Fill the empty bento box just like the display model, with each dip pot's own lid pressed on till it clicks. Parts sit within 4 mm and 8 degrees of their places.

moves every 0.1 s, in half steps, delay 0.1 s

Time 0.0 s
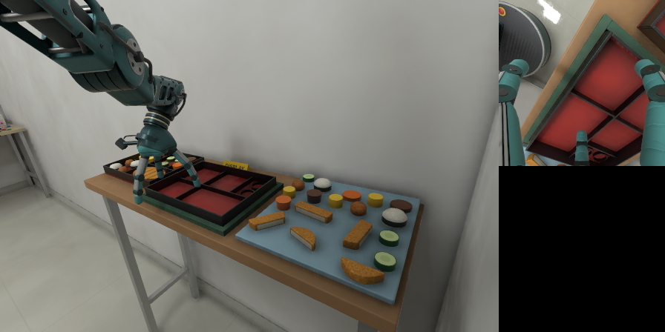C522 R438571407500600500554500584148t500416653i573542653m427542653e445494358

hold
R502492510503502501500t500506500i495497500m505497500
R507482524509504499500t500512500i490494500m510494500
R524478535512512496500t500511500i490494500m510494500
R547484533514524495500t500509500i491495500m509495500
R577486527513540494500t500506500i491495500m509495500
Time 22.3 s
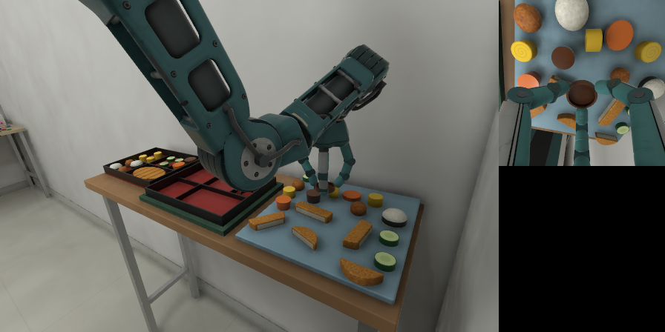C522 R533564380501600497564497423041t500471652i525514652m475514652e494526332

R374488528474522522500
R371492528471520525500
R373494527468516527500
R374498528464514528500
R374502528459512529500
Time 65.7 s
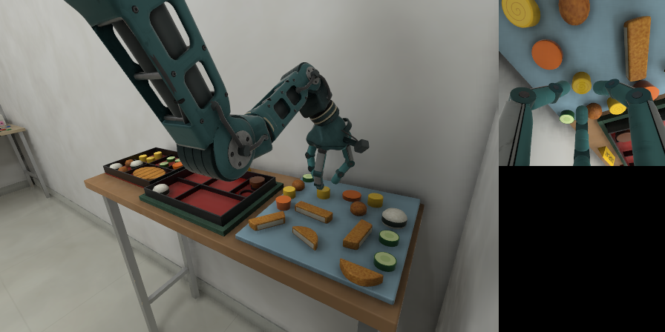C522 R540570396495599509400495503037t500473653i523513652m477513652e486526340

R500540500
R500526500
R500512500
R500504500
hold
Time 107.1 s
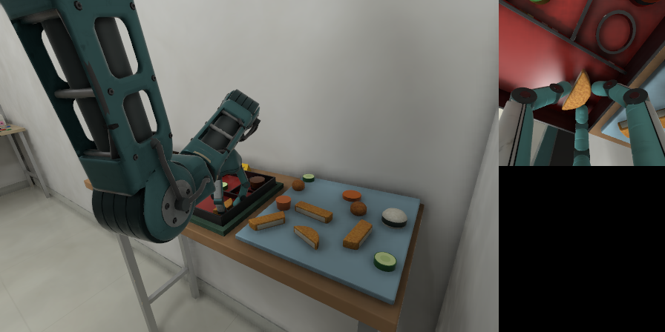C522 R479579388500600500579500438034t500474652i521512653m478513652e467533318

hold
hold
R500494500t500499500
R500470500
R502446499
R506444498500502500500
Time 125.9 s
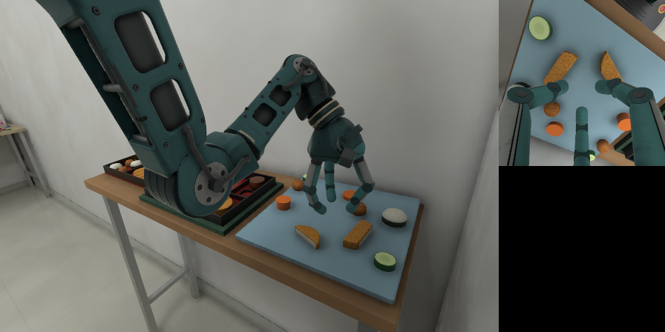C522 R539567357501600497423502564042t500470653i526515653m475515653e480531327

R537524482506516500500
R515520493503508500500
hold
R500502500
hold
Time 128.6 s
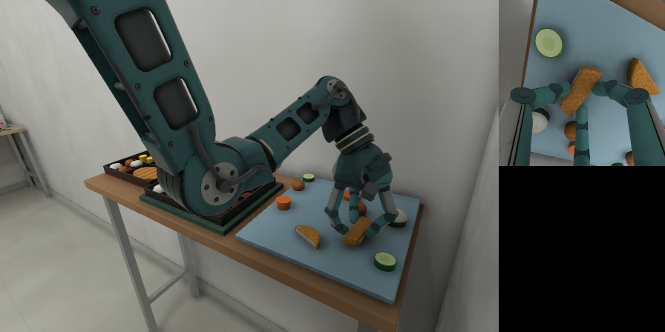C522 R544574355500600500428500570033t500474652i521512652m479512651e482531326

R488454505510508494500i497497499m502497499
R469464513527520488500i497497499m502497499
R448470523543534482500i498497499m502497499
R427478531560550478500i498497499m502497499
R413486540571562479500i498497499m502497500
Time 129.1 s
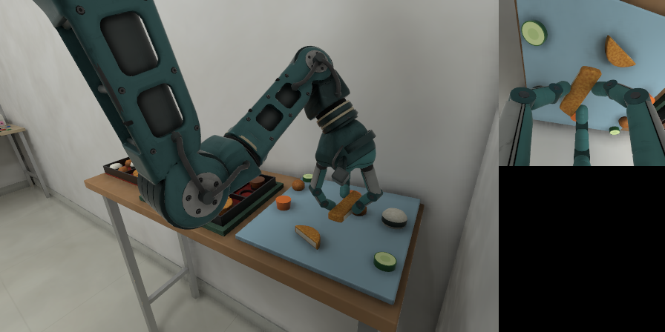C522 R535563360516595527445486583033t500474652i521512652m479512651e472533319

R412492541572566486500i498497499m502497500
R417494542567564493500i498497499m502497499
R424498541562562499500i498497499m502497499
R427500541558562506500i499497499m501497499
R427500541554564512500i499497499m500497499
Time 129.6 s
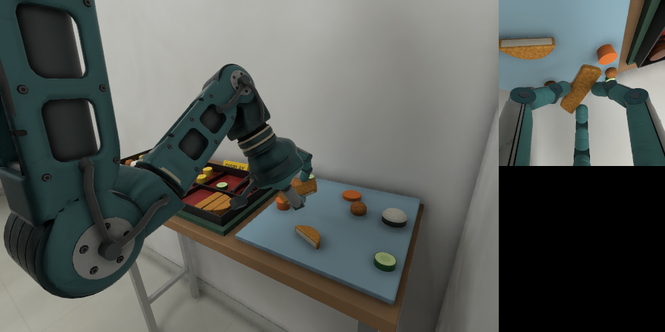C522 R516561370545570555488443581032t500474652i520512652m480512652e457533301

R426500542551566517500i499497499m500497499
R424502544547568521500i499497499m500497499
R424504546543570526500i500497500m500497500
R419504550540574532500i500497500m500497500
R413504553535578536500i500497500m500497500
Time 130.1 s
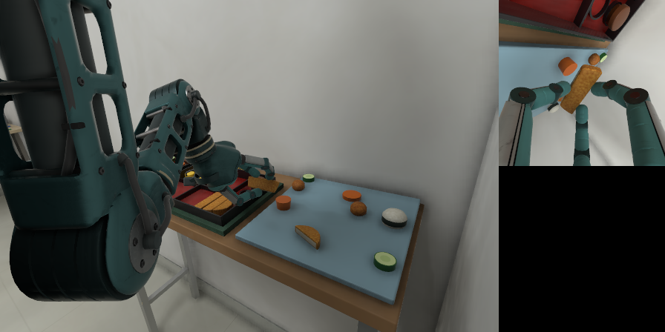C522 R498560381568557547539418543032t500474652i520512652m479512651e463532297

R407504558529586541500i499496499m500497499
R406506562523594549500i499496499m500497499
R404508566513598552500i499496499m500497500
R405510565503598553500i500497499m500497500
R416510556496586548500i500497499m500497500
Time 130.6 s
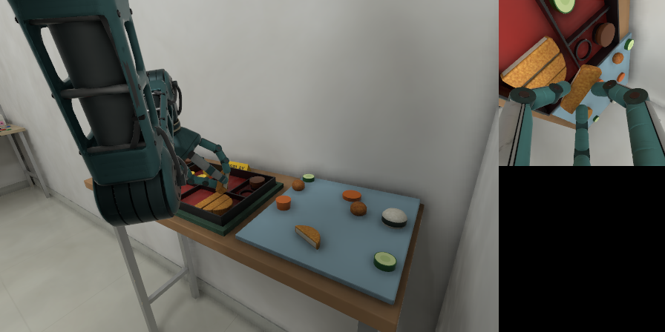C522 R474562394563577503576439477032t500474652i520512652m479512652e462533325

R433514544492570541500i500497499m500497499
R456522529492548528500i500497499m500497499
R477528517495528515500i500497500m500497500
R491538505498512507500i500497500m500497500
R496548501i499497500m500497500
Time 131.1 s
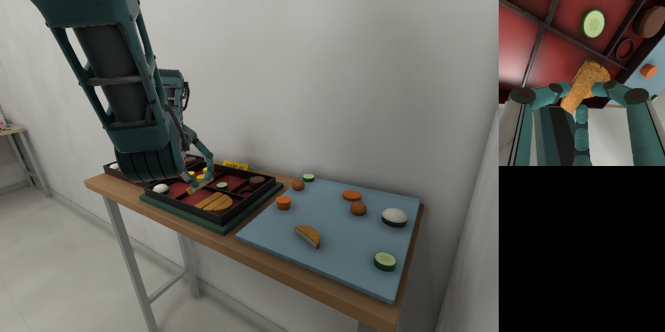C522 R460568402536589473570455445033t500474652i520512652m479512652e460527344

R500546500i499496499m500497499
R500532500i499496499m500497499
R501516502i500497499m500497499
R500506500i500497499m500497499
Ri499497499m500497500
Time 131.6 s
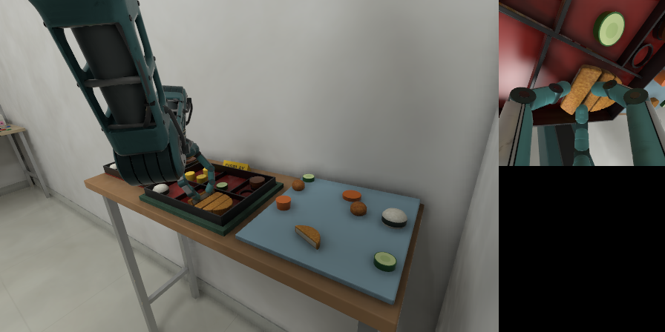C522 R460577402535590473570456444032t500474652i520512652m480512651e461528343

Ri499496499m500497500
Ri499497499m500498500
Rt500502500i500499500m500499500
Rt500499500i501500500
Rt500499500i501501500m499501500
Rt500498500i502501500m498501500
Rt500498500i502501500m497502500
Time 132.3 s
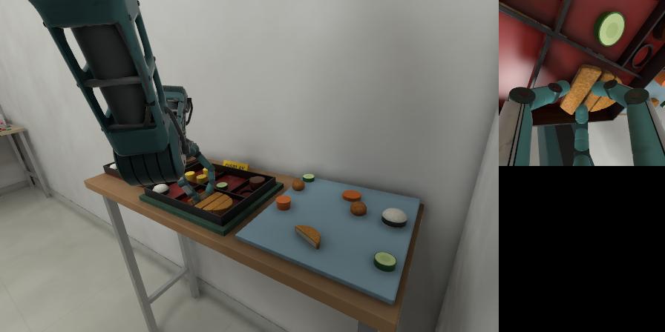C522 R460576402535590474571456444034t500472653i521512652m479512651e461528343

Ri502501500
hold
hold
R502498499t500501500
R506496498i501501500
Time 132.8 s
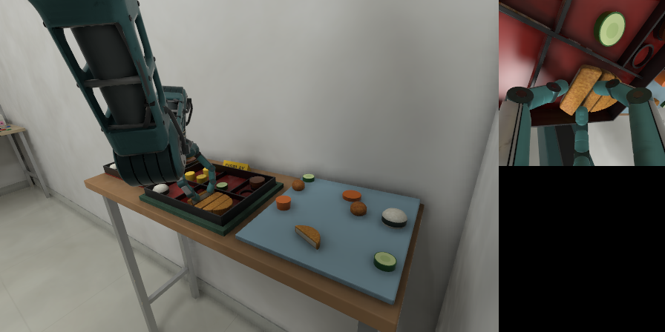C522 R460577402535590474570456444039t500470653i523513652m476514651e461528343

R509496495t500500499m499501501
R508496494t500499500i502501501
R506498495
R503496497
R502476499
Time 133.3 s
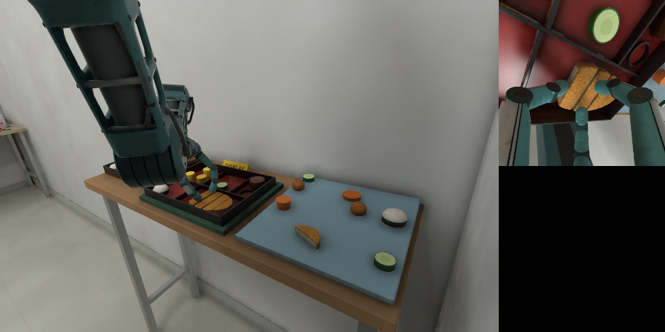C522 R462576401535590474570456444042t500470652i525514652m475514652e461528342

R500448500
R504442502m499500500
R510452502501500502500
R531466503502498506500
R556474505505494509500
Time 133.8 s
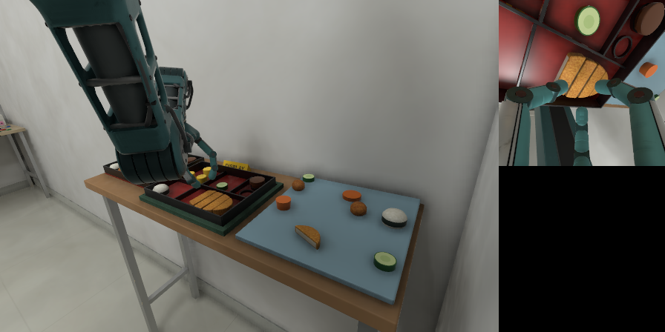C522 R463566401535590474571457444042t500470653i525515653m475515652e461528344

R584484510506492513500
R604492511510492518500
R615500512511490519500
R618504512511490519500
R618508512511490519500
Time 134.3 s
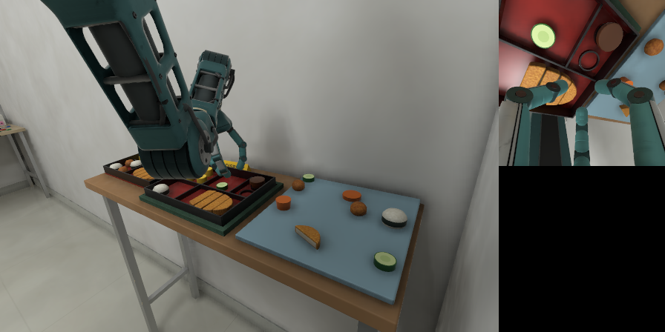C522 R484562403524596483579471446043t500470653i525515653m475515652e471527344

R617510514513490518500
R615514512513490518500
R615518512511490519500
R601520511510492518500
R582520509509494513500
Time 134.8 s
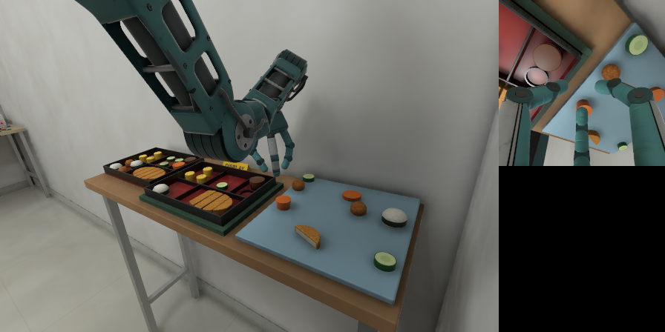C522 R514565407507600495587491452043t500470653i525515653m475515652e489522348

R552522506506496508500
R527522504
R508516501503498500500
hold
R499502498500500500500
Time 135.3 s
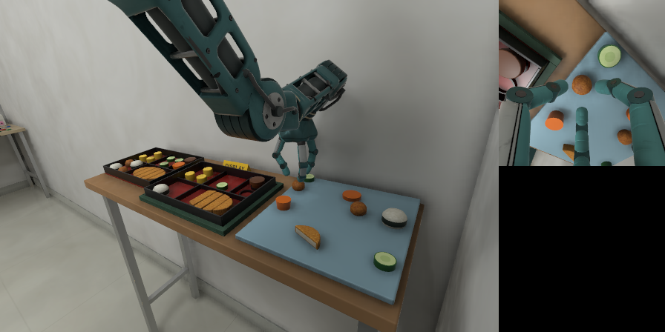C522 R526571409500600500589500455043t500470653i525515653m475515652e498516351

hold
R500502500
R500516500
R501532502
R498536501
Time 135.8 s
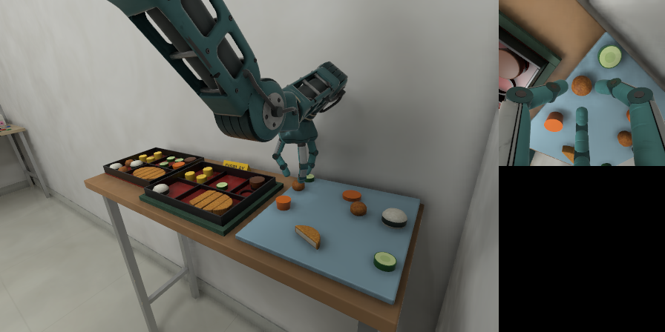C522 R526572409500600500589500455043t500470653i525515653m475515652e498516351

R500526500
R500516500
hold
hold
hold
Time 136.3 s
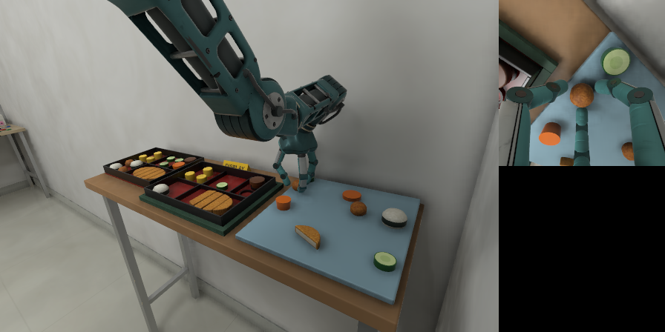C522 R526578409500600500589500455043t500470653i525515653m475515652e498516351

Rt500505500i496498500m503498500
Rt500510500i495497500m504498500
Rt500505500i495497500m504498500
Rt500505500i495497500m504498500
Rt500501500m501499500
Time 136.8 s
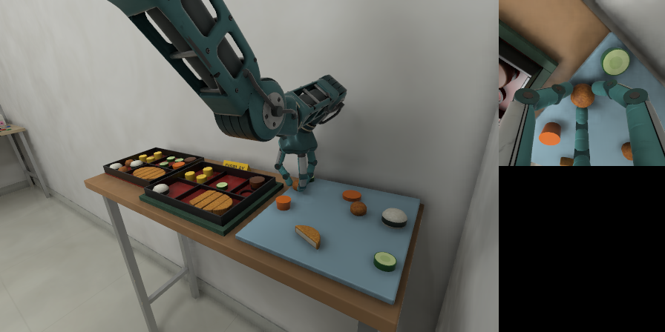C522 R526578409500600500589500455032t500477653i521512653m478513653e498516351

Rt500504499i496497498m504498499
Rt500505498i494497497m506497498
hold
Rm505497497
hold
Rm505497498
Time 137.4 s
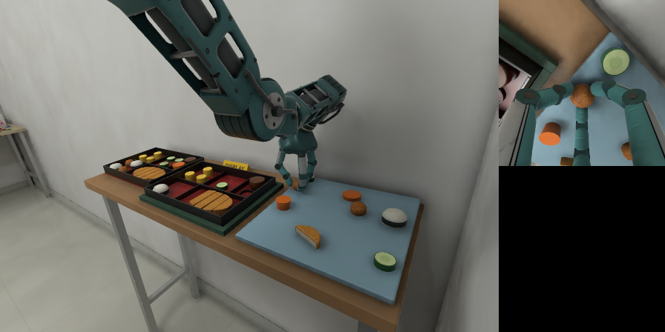C522 R526578409500600500589500455029t500478653i520511653m479512652e498516351

R500488500
R500462500
R498442501
R493444501
R477458501502498499500
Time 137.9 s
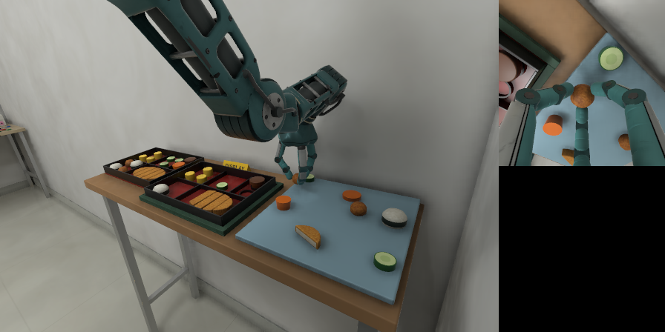C522 R526571409500600500589500455029t500478653i520511653m479512652e498516351

R450468500502496499500
R420472502503494500500
R392478503503490503500
R372486504501486504500
R366492503498482507500
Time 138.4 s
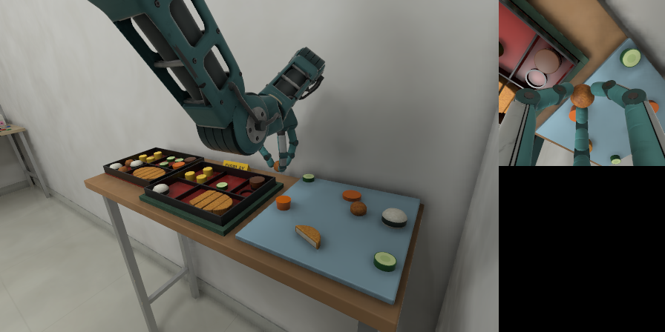C522 R511563409500600502591501459029t500478653i520511653m479512652e490521348

R368496505495480507500
R369500506492478509500
R369504506489476509500
R368506505487472509500
R366508506484468509500
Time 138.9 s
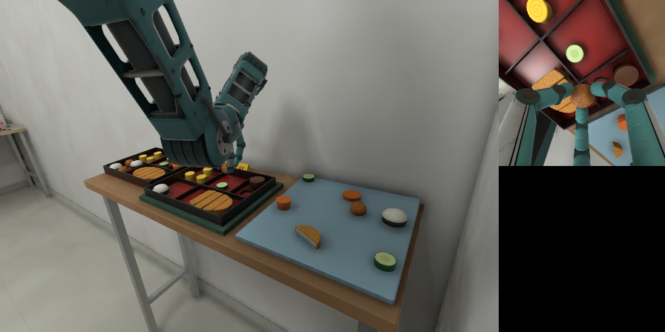C522 R476562410495600497597504476029t500478653i520511653m479512652e477525348

R367512508480466507500
R376516508477464504500
R395518506479466503500
R423522505483472501500
R457526502488482502500
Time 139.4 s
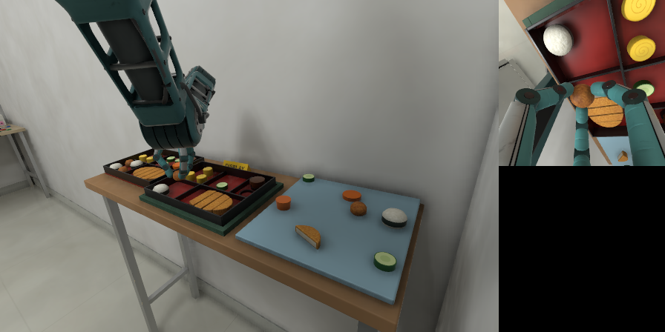C522 R444565411495597477600507505029t500478653i520511653m479512652e464519360

R482532500496492501500
R494542500498498501500
R500546500
R503538500
R501524502
